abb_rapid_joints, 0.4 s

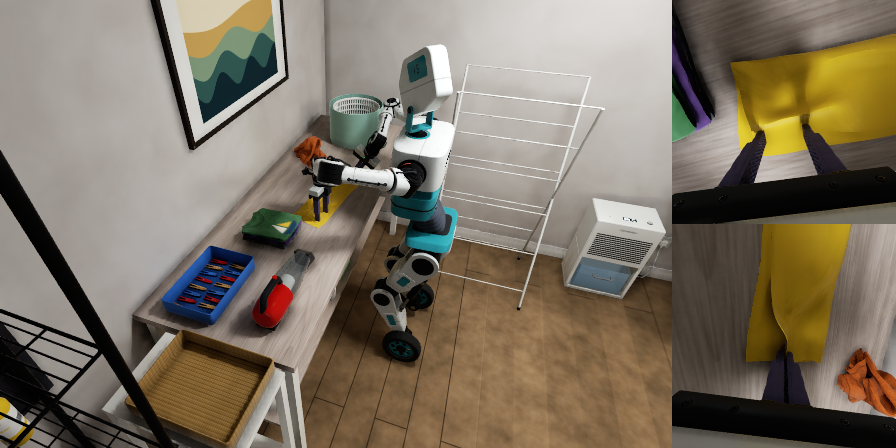R joints 89 45 -102 141 50 -91 16, 395 -167 25, 50 -6 -86, 86 -12 50, 2. L joints 115 38 -127 111 -77 65 56, 425 185 15, 0 0 -100, -13 -99 0, 62. Torso joints 335. Base. Camera -154 1512 1111, 28 -73 -62, -93 -36 0
T_ROB_R: MoveAbsJ [89.0,45.1,-102.3,141.3,50.1,-90.6,16.5], vmax, fine, tool0;
T_ROB_R: g_MoveTo 2.1;
T_ROB_L: MoveAbsJ [115.3,38.2,-126.8,110.8,-77.4,64.6,55.8], vmax, fine, tool0;
T_ROB_L: g_MoveTo 61.9;
Set_torso [335.4];
Set_base [0.0,0.0,0.0];

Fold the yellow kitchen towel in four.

T_ROB_R: MoveAbsJ [89.0,45.1,-102.3,141.0,50.7,-90.4,16.1], vmax, fine, tool0;
T_ROB_R: g_MoveTo 0.0;
T_ROB_L: MoveAbsJ [115.6,39.7,-127.1,110.9,-77.6,64.9,54.6], vmax, fine, tool0;
T_ROB_L: g_MoveTo 72.8;
Set_base [-0.1,0.0,0.0];
